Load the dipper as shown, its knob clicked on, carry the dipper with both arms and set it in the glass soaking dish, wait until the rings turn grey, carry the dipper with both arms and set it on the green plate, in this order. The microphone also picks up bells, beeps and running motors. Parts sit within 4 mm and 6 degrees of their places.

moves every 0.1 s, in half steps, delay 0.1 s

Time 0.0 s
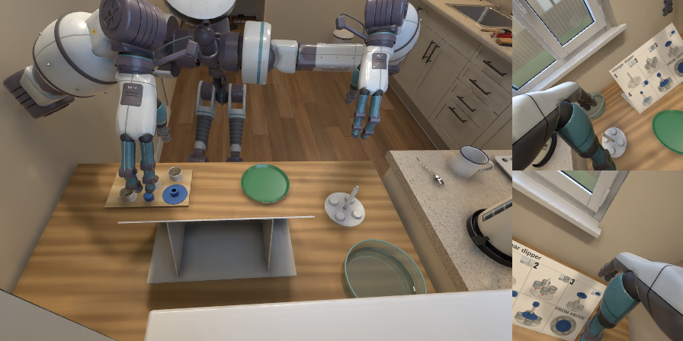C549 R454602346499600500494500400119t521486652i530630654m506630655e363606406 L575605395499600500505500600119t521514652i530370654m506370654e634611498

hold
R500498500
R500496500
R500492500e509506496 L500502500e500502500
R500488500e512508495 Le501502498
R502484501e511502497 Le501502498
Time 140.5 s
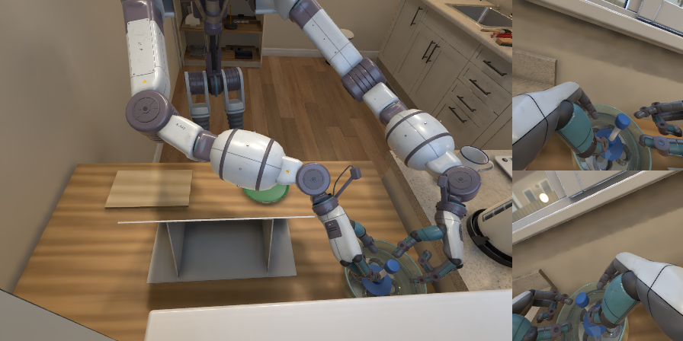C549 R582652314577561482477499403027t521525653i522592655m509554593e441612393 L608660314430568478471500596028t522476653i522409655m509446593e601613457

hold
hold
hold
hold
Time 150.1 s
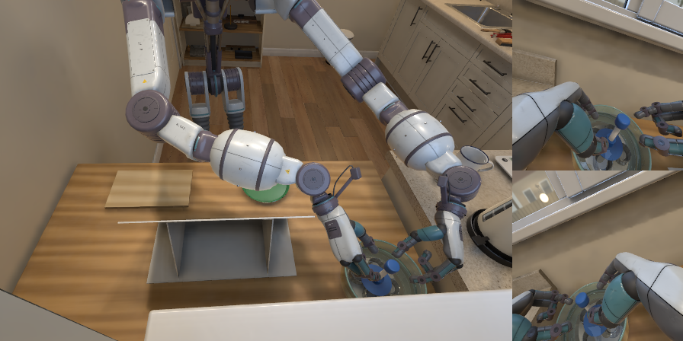C549 R582652314577561482477499403027t521525653i522592655m509554593e441612393 L608660314430568478471500596028t522476653i522409655m509446593e601613457

hold
hold
hold
hold
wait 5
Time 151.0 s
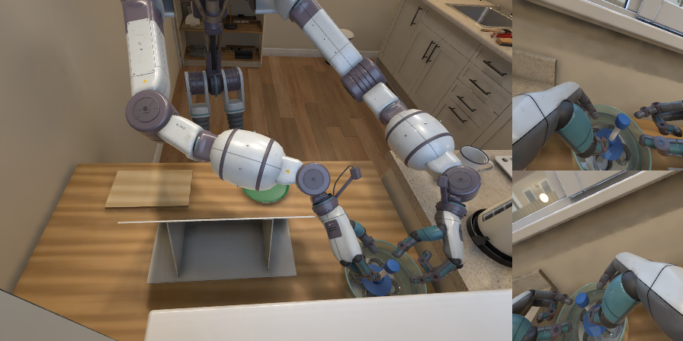C549 R582652314577561482477499403027t521525653i522592655m509554593e441612393 L608660314430568478471500596028t522476653i522409655m509446593e601613457

hold
hold
hold
hold
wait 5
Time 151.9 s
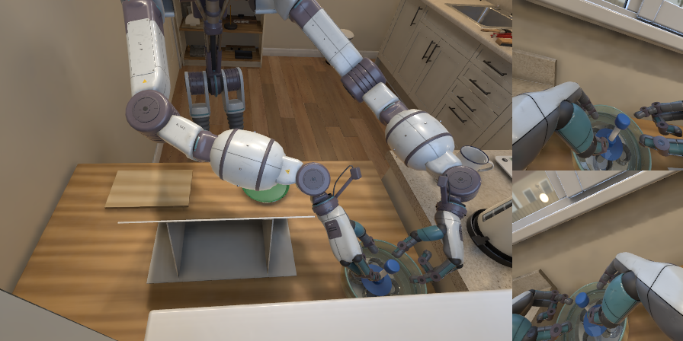C549 R582652314577561482477499403027t521525653i522592655m509554593e441612393 L608660314430568478471500596028t522476653i522409655m509446593e601613457

hold
hold
hold
hold
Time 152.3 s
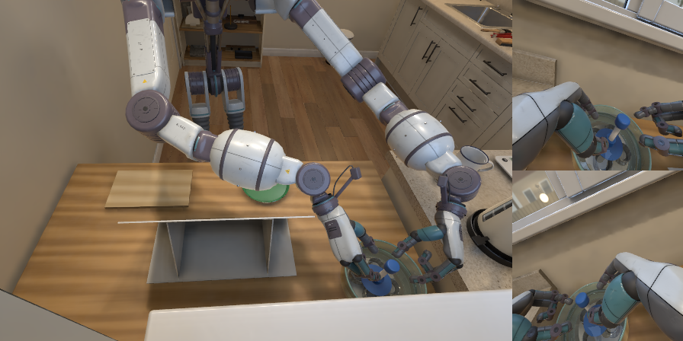C549 R582652314577561482477499403027t521525653i522592655m509554593e441612393 L608660314430568478471500596028t522476653i522409655m509446593e601613457

hold
hold
hold
hold
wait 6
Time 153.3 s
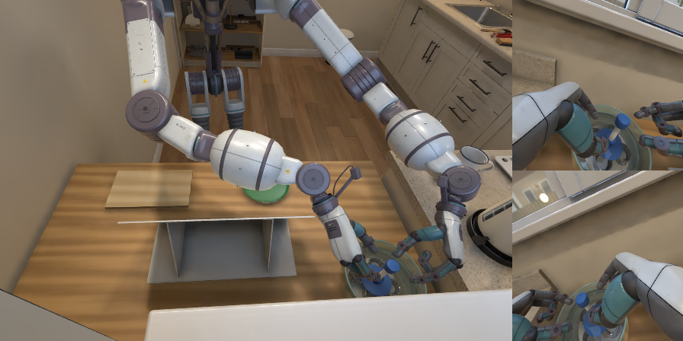C549 R582652314577561482477499403027t521525653i522592655m509554593e441612393 L608660314430568478471500596028t522476653i522409655m509446593e601613457

hold
hold
hold
hold
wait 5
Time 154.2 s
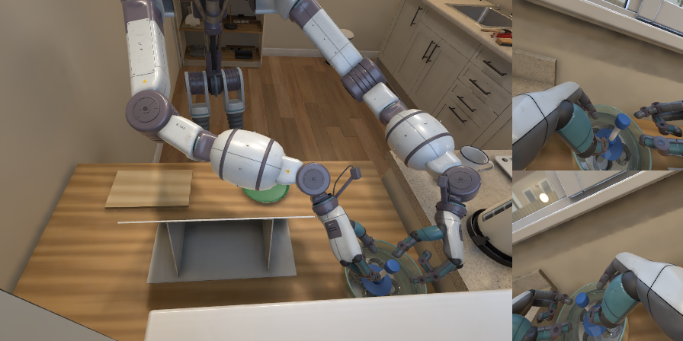C549 R582652314577561482477499403027t521525653i522592655m509554593e441612393 L608660314430568478471500596028t522476653i522409655m509446593e601613457

hold
hold
hold
hold
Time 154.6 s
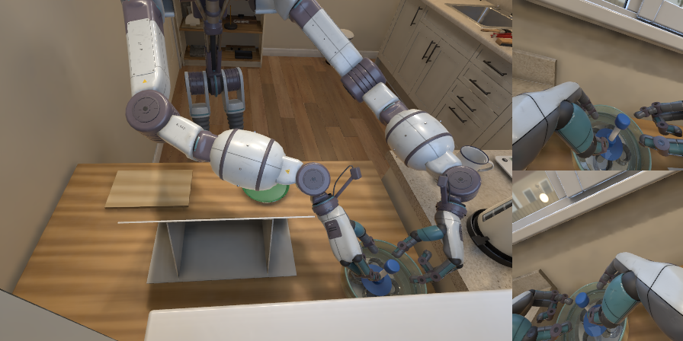C549 R582652314577561482477499403027t521525653i522592655m509554593e441612393 L608660314430568478471500596028t522476653i522409655m509446593e601613457

hold
hold
hold
hold
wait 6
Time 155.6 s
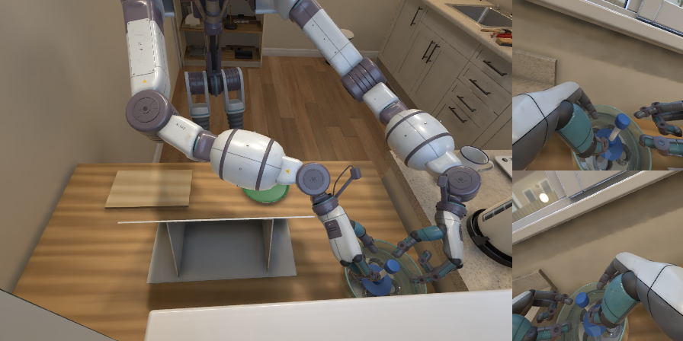C549 R582652314577561482477499403027t521525653i522592655m509554593e441612393 L608660314430568478471500596028t522476653i522409655m509446593e601613457

hold
hold
hold
hold
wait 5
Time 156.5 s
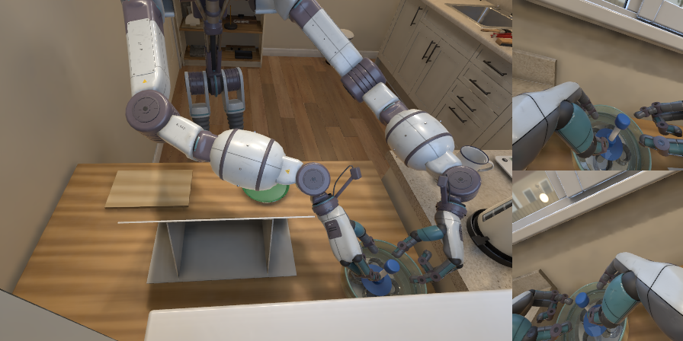C549 R582652314577561482477499403027t521525653i522592655m509554593e441612393 L608660314430568478471500596028t522476653i522409655m509446593e601613457

hold
hold
hold
hold
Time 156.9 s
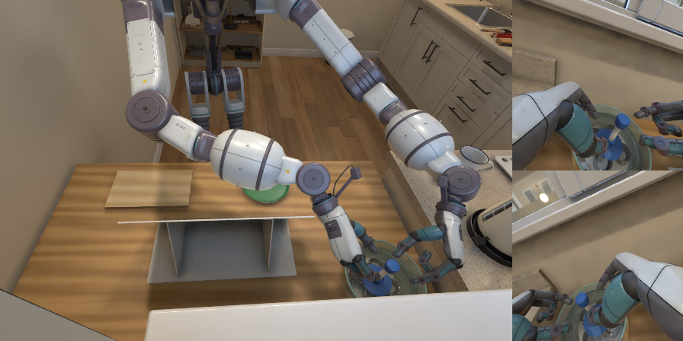C549 R582652314577561482477499403027t521525653i522592655m509554593e441612393 L608660314430568478471500596028t522476653i522409655m509446593e601613457

hold
hold
hold
hold
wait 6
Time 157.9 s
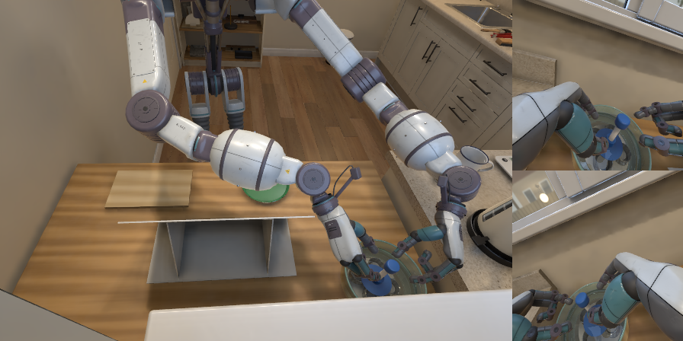C549 R582652314577561482477499403027t521525653i522592655m509554593e441612393 L608660314430568478471500596028t522476653i522409655m509446593e601613457

hold
hold
R507508498t500504500i500497500 L490506499t499496500i500504500
R515516498t500505500i500495500 L480512498t500495500i501506500
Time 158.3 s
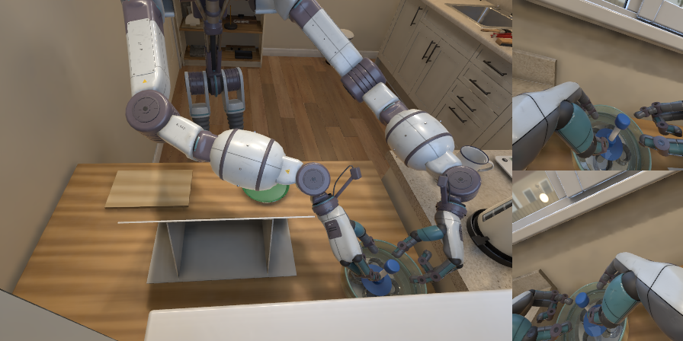C549 R583653313577561482477499403025t522527653i522590655m509554593e441612393 L606660314430568478471500596025t521474653i522411655m509446593e601613458

R525524499t500505500 L468520496t500495500
R530526497t500504500i501495500 L464522495t500496500i501506500
R530526497500500500500t500504500i501495500 L463524493t500496500i500505500
R528524496 L466528494t500496500i500505500
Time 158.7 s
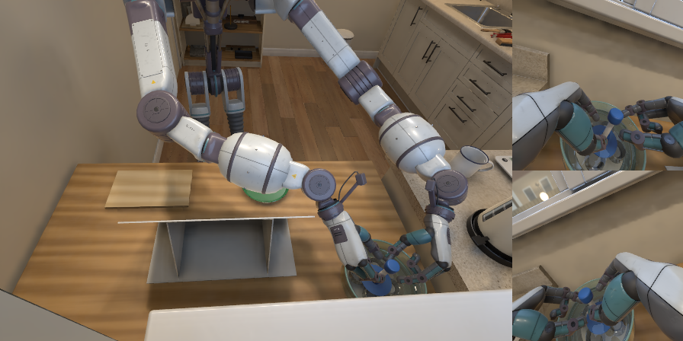C549 R588658313577561482478500403018t522531653i523585655m509554593e449614396 L600664313430568478470500596017t522469653i523417655m509446593e599617459

R523520494t500504500i500496500 L471524493t500496500i501506500
R520516496t500504500i500496500 L479520493t500496500i501506500
R513512498i500496500 L485514495t500496500i501506500
R511508499t499504500i500496500 L490510497t499496500i500505500
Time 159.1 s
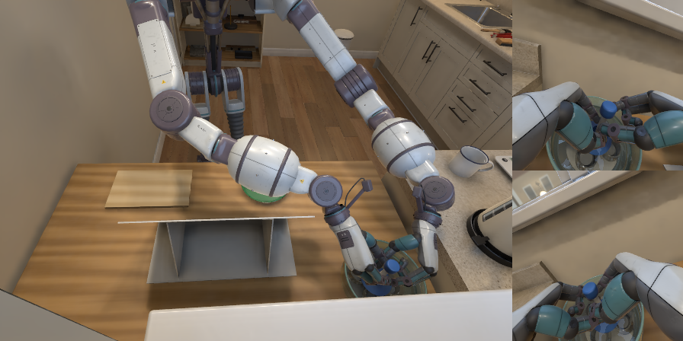C549 R592661312577561482478500403011t522536653i523580655m509554593e455614398 L595669312430568478471500596010t522465653i524424655m509446593e597619458

R504506499t500504500i501496500 L494504498t500501500i500505500
Ri501496500 Lt500499499i500502499
Rt500503500i500495500 Lt501494498i501506497m500500498
Rt500504500i500496500 Lt501485496i502513495m500501496
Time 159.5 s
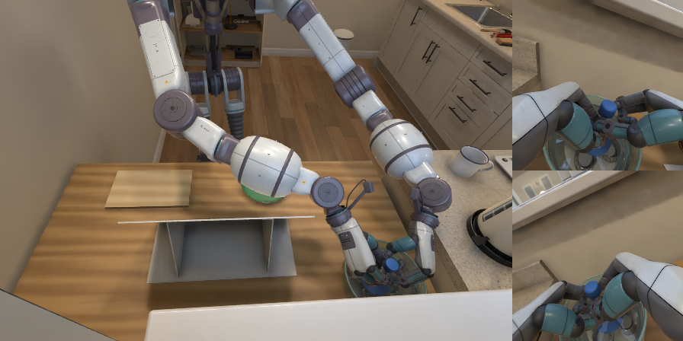C549 R593662312577561482477500403004t522540653i524575655m509554593e456614398 L594669312430568478471500596005t521463652i524428654m509446592e596620458

Rt500501500i500496500 L500500500t502482496i503516495
Rt500498500i501495500 Lm500500496
Lt502487497i503515495m500500496
Ri501495500 Lt502487496m500500496
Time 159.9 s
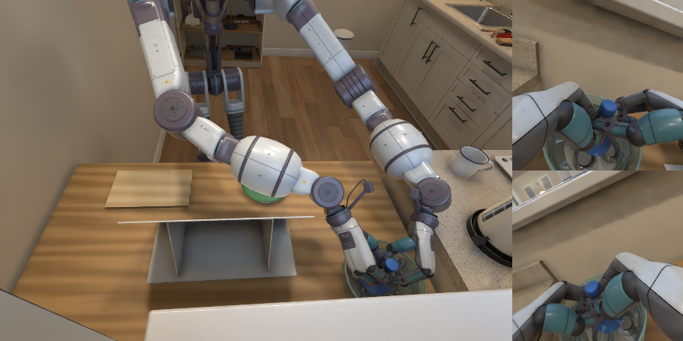C549 R593662312577561482477499403001t522541653i525570655m509554593e456614398 L594669312430568478470500596000t521459652i525430654m509446587e596620458

Rt499503499i500497499 Lm500500496
Rt500510498i501492497m500500497 Lm500500496
R502498501t501516495i502486494m500499496 L500498500
R500486500t501517495i503484494 L500486500m500500496
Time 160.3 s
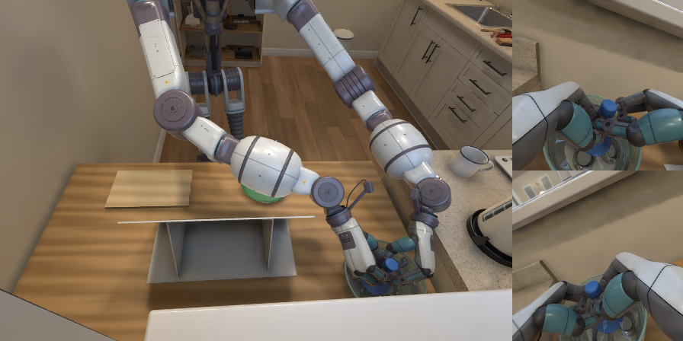C549 R593662312577561482477499403000t522543653i525569655m509554590e456614398 L594669312430568478470500596000t521459652i526430654m509446582e596620458

R500472500i503484494m500500496e493484489 L500474500
R500460500t501510497i502490496m500500496e490478484 L500460500t502492498i501510497m500499498e519482506
R498454499t501508498i501491497m500500496 L499454502t501497499i499505498m500498498
R498450499t502510497i501490496m500500496 L501452503
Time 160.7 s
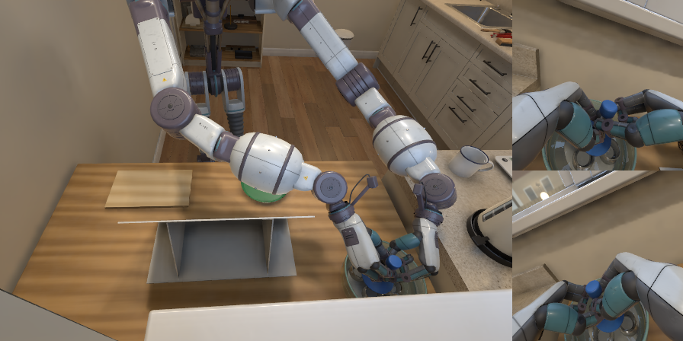C549 R593655312577561482477499403000t521544652i525568654m509554586e455611396 L594662312430568478470500596001t521459652i525430654m509445579e600617459

R498450499t502512497i502488496m500500496 L500450500i500506498
R500450500t502514496i502486495m500500496 L502452501t502494499
R500454500t503515495i503485494e492476485 L499456502t502495499
R500464500m500501498 L499466502t502493499i501507498
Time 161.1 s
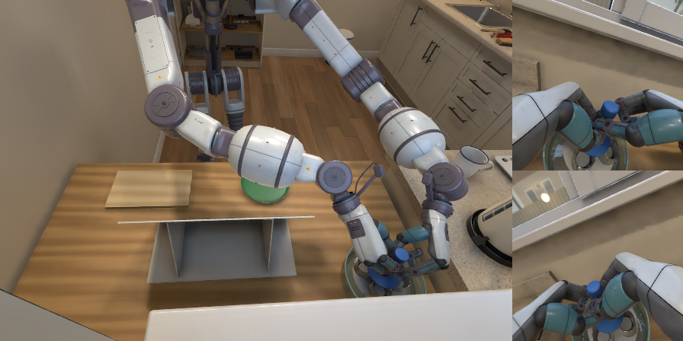C549 R593645312577561482477500403000t522544652i525567654m509554581e453607393 L594653312430568478470500596002t521460652i524430654m509444578e603614461

R498474499t503516495i503485495m500501498 L502476501t502495499i501505498
R498486499i502486495m500502498 L502488501t501494499i501506498
Lt501495499
Lt501493498i501507498
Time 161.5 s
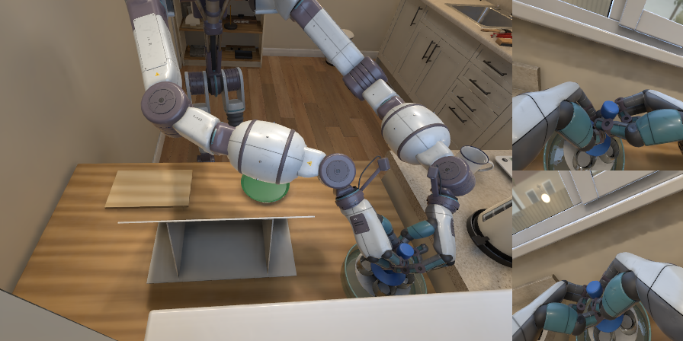C549 R593642312577561482477500403000t522544652i526566654m509556579e452606392 L594649312430568478470500596002t522460653i525430654m509444578e604613461

Lt501495499i501505499
hold
hold
Lt501493499i501507498
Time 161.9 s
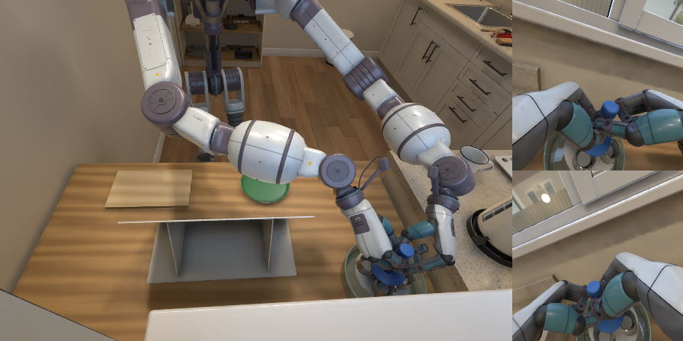C549 R593642312577561482477500403000t522544652i525566654m509556579e452606392 L594649312430568478470500596002t522460653i525430655m509444578e604613461

R498496499 L499498502
R497484503 L496486505
R494470513 L494472513
R487458534 L487460534500502500500
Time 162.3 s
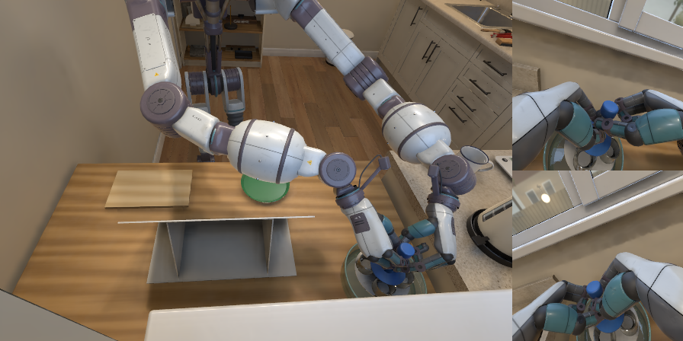C549 R593639312577561482477500403000t522544652i525566654m509556579e451605392 L594646313430568478470500595002t522459653i525430655m509444578e605613463

R478456556e457498489 L478460556t501492498i501510497
R469466572500502500500e450506491 L469468572500504500500t501490497i501511496e546500575
R463476579500504500500e449514495 L463476579500506500500t502488496i502513495
R460490582502506501500e454524500 L460492582501508503500t502486496i502514495
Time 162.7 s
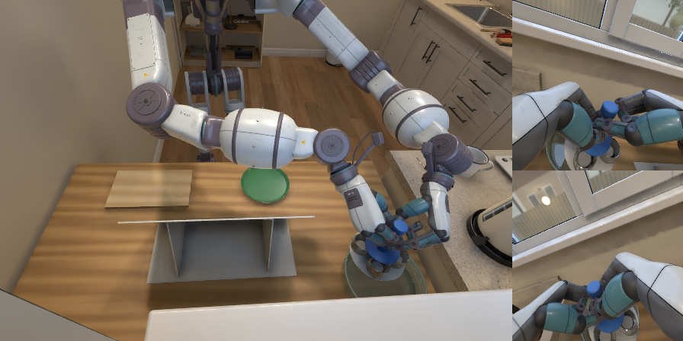C549 R587632326577561480475500403000t522544652i525566654m509556579e441607390 L588639326430569479472501596001t522459653i525430654m509444578e614613477

R458496581502508501500e457528503 L459498579501510503500t502485495i502516494
R457502579500508500500e460528507 L457504577501510503500t502484495i502516494
R455508578499508502500e464530510 L454508576502510501500i503516494
R453512578499508502500e467530513 L452512575502512501500
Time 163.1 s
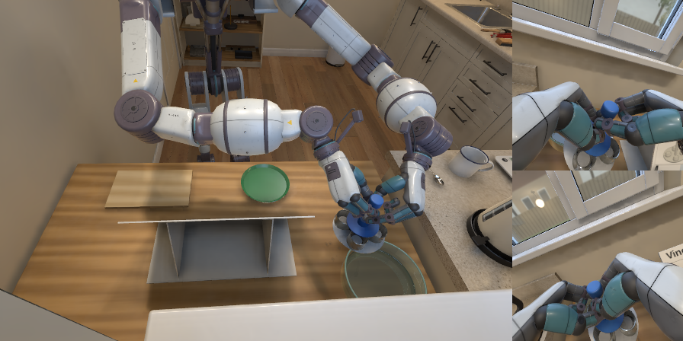C549 R578633342575561476469500405000t522544652i525566654m509556579e433613392 L579640342429569484478500597001t521459653i524431654m509444578e620614491

R451516577500510500500e469532513 L450516574501512503500
R452520575500510500500e470532516 L448520572501512503500
R450524573501510503500e472534516 L447522569501512503500
R449522570501510503500e471532518 L446520567500512500500
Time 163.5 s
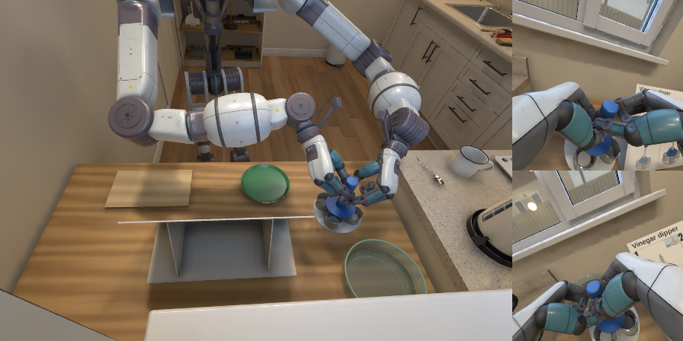C549 R566636359573561470462500408000t522545652i525566654m509556579e426620395 L567644359428568490486500599001t522459653i525430654m509444578e623614503

R447526569500510500500e471534520 L444524566500512500500t502487496i502514495
R445526569500510500500e470532522 L443526564502512501500t502485495i502516494
R443528568499510502500e470532522 L443526564501512503500t502487496i502514495
R444526564499510502500t504516495i502487495e472532523 L441524561499512502500t502489497i502512496
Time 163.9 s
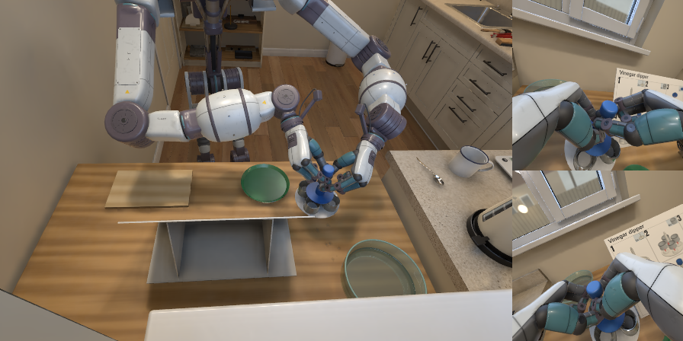C549 R555642373571561464455500411000t522545652i525566654m509556579e419627400 L556649373427568495494500600001t521459653i525430654m509444578e625615512

R441530563501510503500e470532524 L439528561500512500500t502487496i502514495
R439528563502510501500e468530523 L438528558502510501500t502489497i502512496
R437526560500510500500e465528525 L437524556502510501500t502490497i502511496
R436528560500508500500e463534531 L433526555502510501500t502492498i502509497
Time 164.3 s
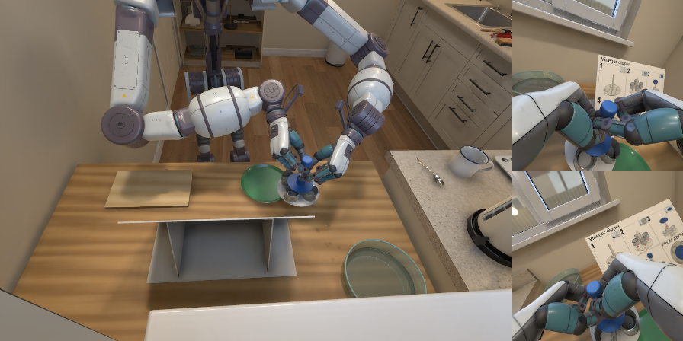C549 R543647384569561460450500413000t523545652i525566654m509556579e412633405 L544654384427568500500500600001t522459653i525430655m509444578e625615518

R436526558499508502500e458556556 L433524553500508500500t502494499i501507498
R435524553499506502500e453574578 L434524551500506500500t501492498i500508498
R438520550500506500500e452564575 L437518548500506500500
R445518544e454548561 L443516541t501493498i501507498
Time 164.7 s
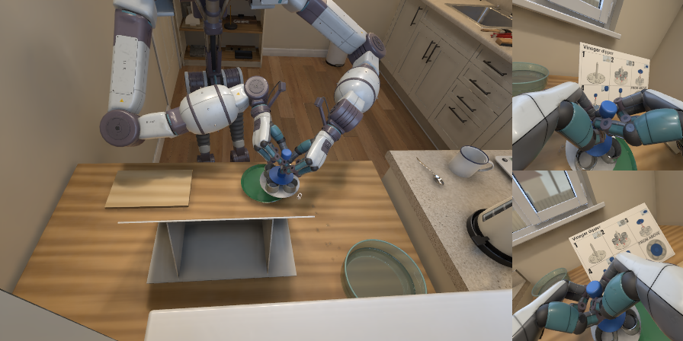C549 R530651396567561458446500416000t522545652i525566654m509556579e402645418 L531658395427569503504500600002t522460653i524430655m509444578e624617522

R455510532e460536555 L453510529
R466510523e469524539 L466508521t502491498i502509497
R477504514 L477502514i501508497
R489502509 L489502509
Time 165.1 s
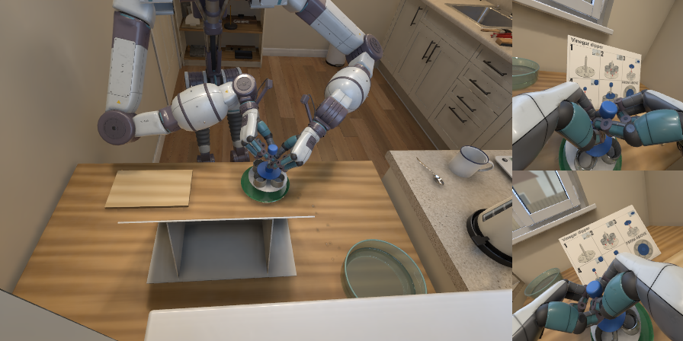C549 R522653401567561457446500416000t523546652i525566654m509556579e395650426 L523660400427568504505500600002t522460653i525431655m509444578e623619524

R497500503 L497500503t502490497i501509497
Lt502488496i502511496
Lt502486496i502512496
Lt502485496i502514495
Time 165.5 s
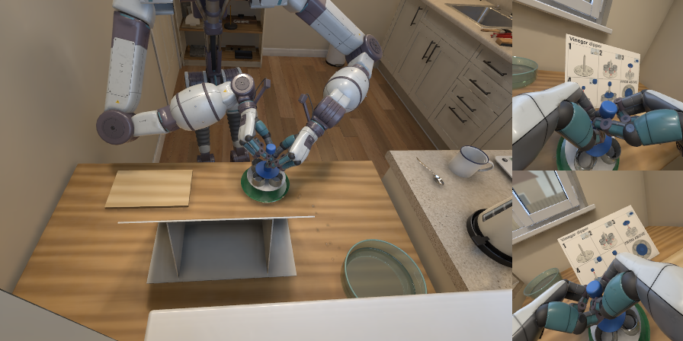C549 R522653401567561457446500416000t523546652i525566654m509556579e394650426 L523660401427568504505500600001t522459653i525431655m509444578e623620524

Lt503483495i503516494
hold
hold
hold
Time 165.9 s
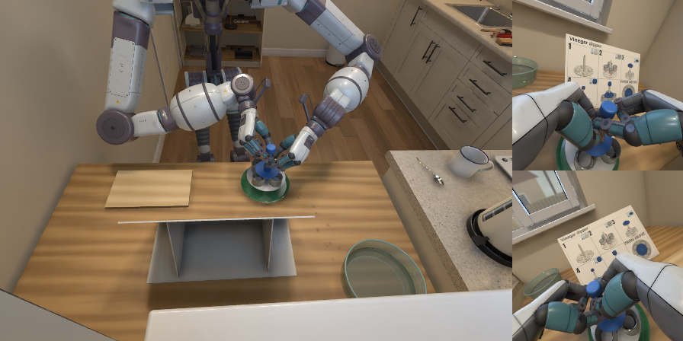C549 R522653401567561457446500416000t523546652i525566654m509556579e394650426 L523660401427568504505500600001t522459653i525431655m509444578e623620524

hold
L500498500
hold
hold
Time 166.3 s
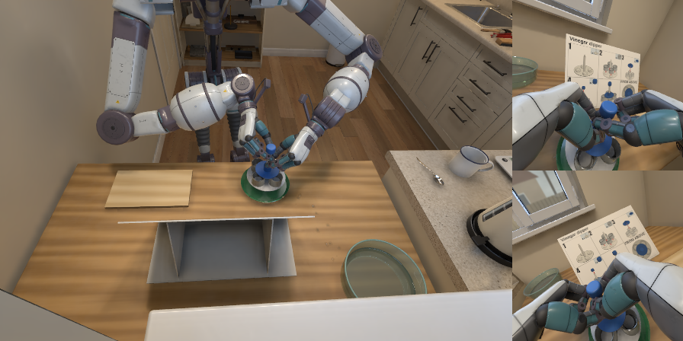C549 R522653401567561457446500416000t523546652i525566654m509556579e394650426 L523660401427568504505500600001t522459653i525431655m509444578e623620524

R495510496 L497508495
R492522491 L494520492
R492528491 L494528492
R494528494e486498504 L495526494
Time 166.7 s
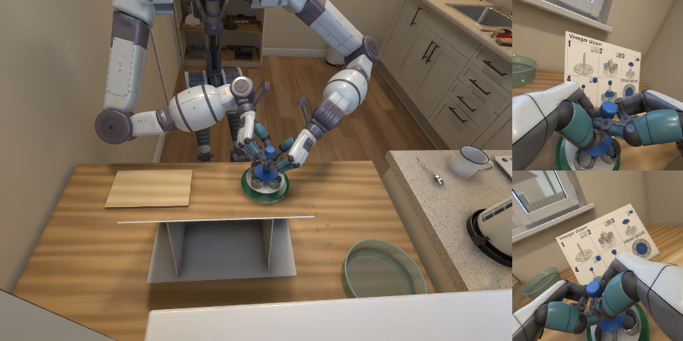C549 R521657400567561457446500416000t523546652i525566654m509556579e392651427 L522664399427568504505500600001t522459653i525431655m509444578e621622523

R495522496 L499520497
R496516499 L500514500
R499508502 L502506501
L502502501
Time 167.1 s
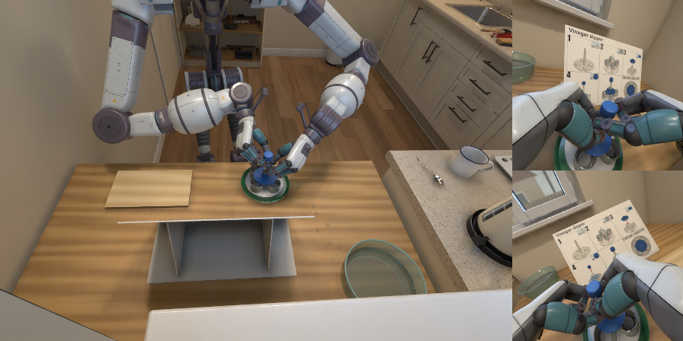C549 R520660400567561457446500416000t523545652i525566654m509556579e391651428 L521667399427568504505499600001t522459653i525431655m509444578e620623523

R500500500
hold
hold
R498502499 L500500500
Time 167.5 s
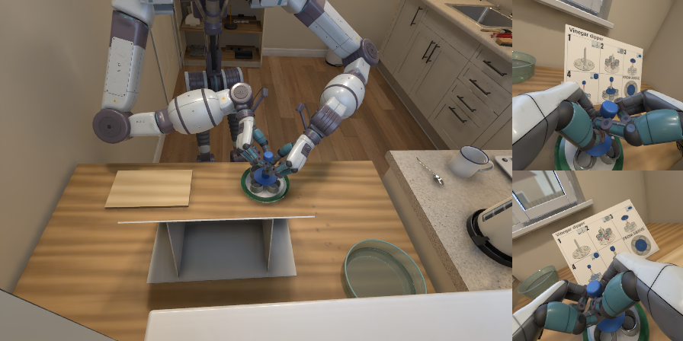C549 R521660400567561457446500416000t523545652i525566654m509556579e391651428 L522667399427568504505500600001t522459653i525431655m509444578e620623523

R498506499 L500504500
R500510500 L502508501
R500512500 L502510501
R500512500 L502510501
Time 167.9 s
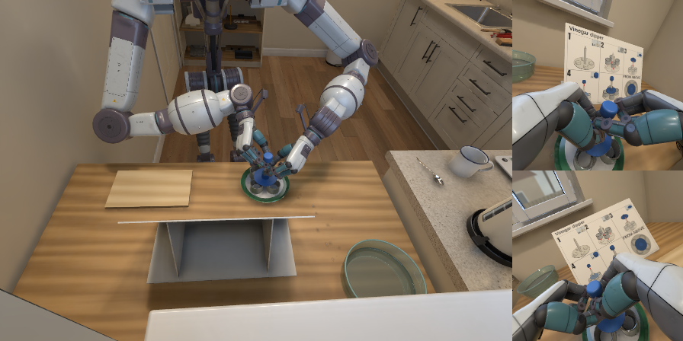C549 R521662399567561457446500416000t523546652i525566654m509556579e390651429 L522669399427568504505500600001t522459653i525431655m509444578e620624523

R497512501 L500512500
R499496502 L500498500
hold
hold
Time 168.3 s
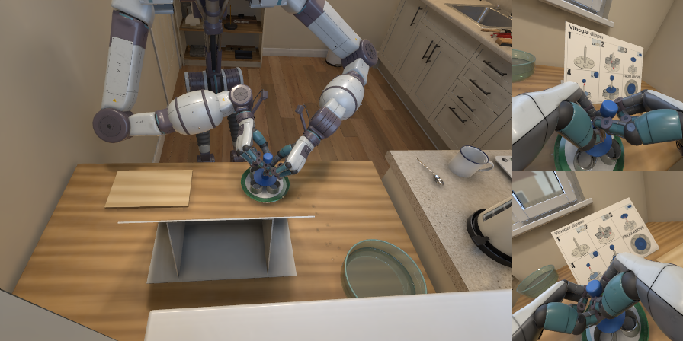C549 R521662400567561457446500416000t524546652i525566654m509556579e390651429 L521669399427568504505499600001t522459653i525431655m509444578e620624523

hold
hold
hold
Rt501508498i501494498 L502500501t501492498i501508497
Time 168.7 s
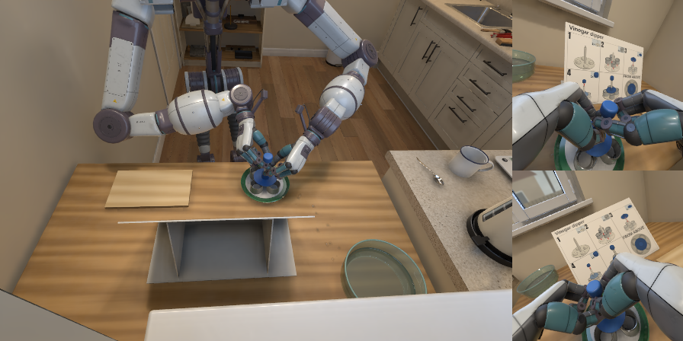C549 R521662400567561457446500416000t524546652i525566654m509556579e390651429 L521669399427568504505500600001t522459653i525431655m509444578e620624523

R497500501t501500500i500499500 Lt501500500i500501500
Rt500499500i500501500 L502498501t500501500i500499500
hold
Rt500500499i500501500 Lt500500499i500499500
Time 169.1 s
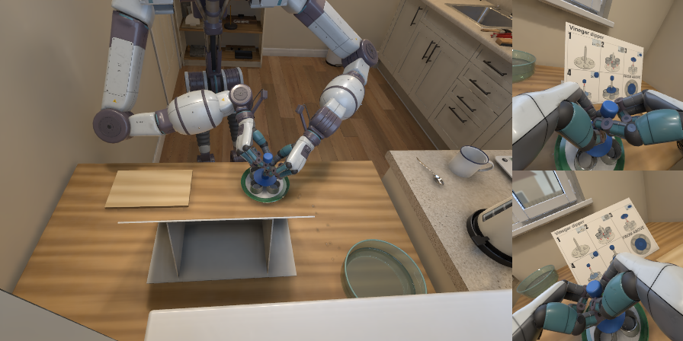C549 R520662400567561457446500416000t524544653i525568654m509556579e390651429 L522669399427568504505500600004t522462653i525429655m509444578e620624523

R497498501t500499500i500501500 Lt500501500
R494494505t500495500i499505500m500500501 L506494500t500504500i500495500m500500501
R487488509t499490501i498513500m500499506 L511490499t499509500i498488499m500501507
R476478516t498487500i497519499m500499505 L519482500t499510500i497486500
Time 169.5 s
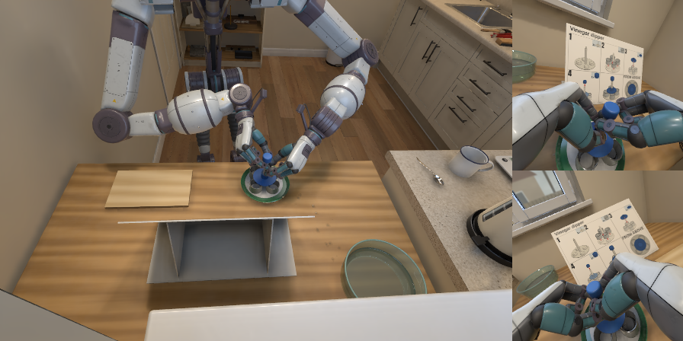C549 R519661401567561457446500416005t523539653i524573654m509555580e389651429 L523668399427568504505500600010t522465653i525424655m509445580e621623523

R470472524t498487500i497518499m500499509e481494500 L527474500t499511500i497486500m500500507
R469470541t499488500i498513500m500501505e485506516 L540468498t500511500i498488500m500500508
R472474556t500489500i499509501m500500507e490528547 L549470498t500511500i499489500
R479482567t500491500i500506501m500500505e498542566 L551474497t500506500m500501505
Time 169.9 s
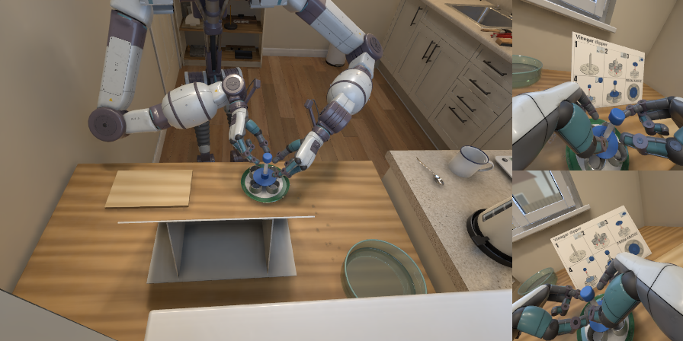C549 R513655408567561457446500416029t522524653i522592654m509555589e385653434 L531662399427568504505500600032t521479653i522408655m509445590e624617525

R488486567t500495500i500504500e505548579 L551480499t500502500
R492492558t500498500i500502500e508546584 L544488499
R494494546e507540580 L538492499t500499500m500500501
R498496535e506530563 L528494498
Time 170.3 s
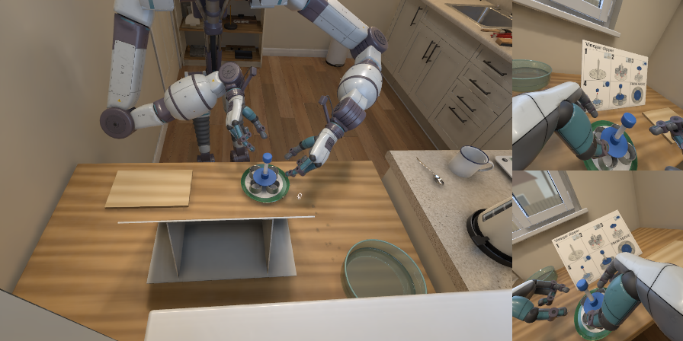C549 R511652421566561457446500416036t522519653i522596654m509555592e386662450 L540659398427568504505500600035t521481653i522404655m509446592e627612527

R496498526e505520545 L520496498
R498500514e502510526 L511498499
Re501502511
hold
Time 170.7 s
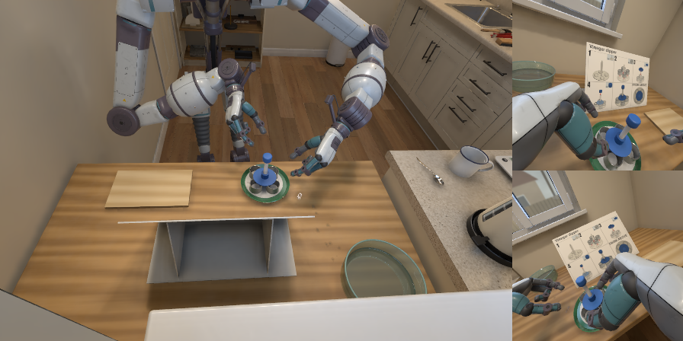C549 R510652424566561457446500416036t522519653i522597654m509555592e386665456 L543658398427568504505500600035t521480653i522404655m509446593e628611528

hold
hold
hold
hold
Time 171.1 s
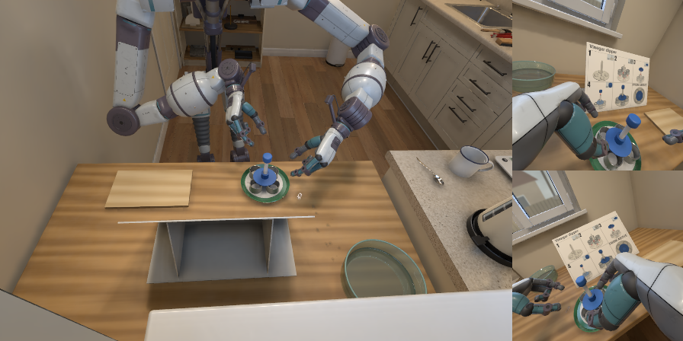C549 R510652424566561457446500416036t522519653i522597654m509555592e386665456 L543658398427568504505500600035t521480653i522404655m509446593e628611528

hold
hold
hold
hold
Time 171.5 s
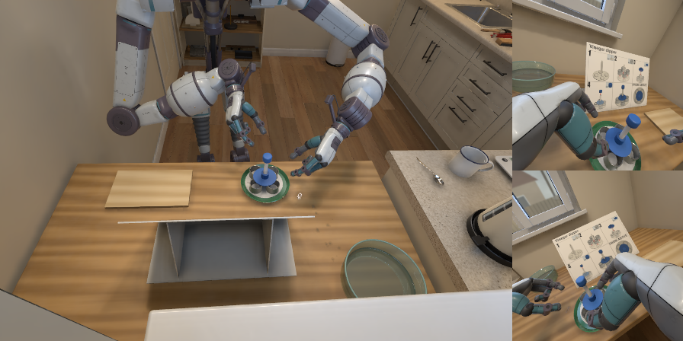C549 R510652424567561457446500416036t522519653i522597654m509555592e386665456 L543658398427568504505500600035t521480653i522404655m509446593e628611528

hold
hold
hold
hold
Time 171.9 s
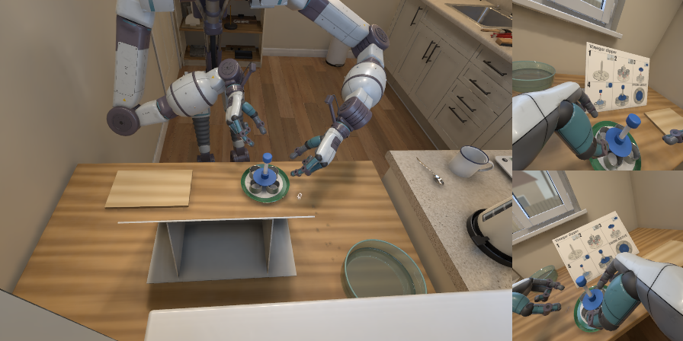C549 R510652424567561457446500416036t522519653i522597654m509555592e386665456 L543658398427568504505500600035t521480653i522404655m509446593e628611528

hold
hold
hold
hold
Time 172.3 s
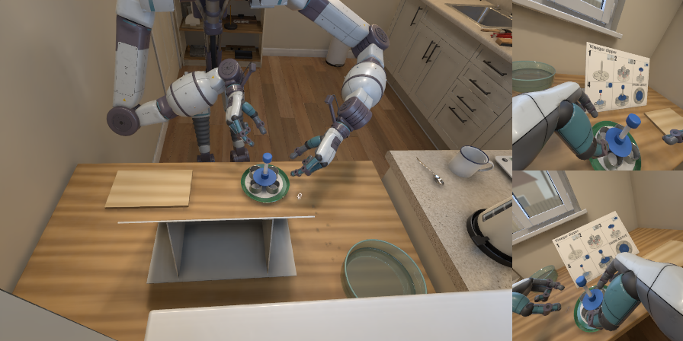C549 R510652424567561457446500416036t522519653i522597654m509555592e386665456 L543658398427568504505500600035t521480653i522404655m509446593e628611528

done
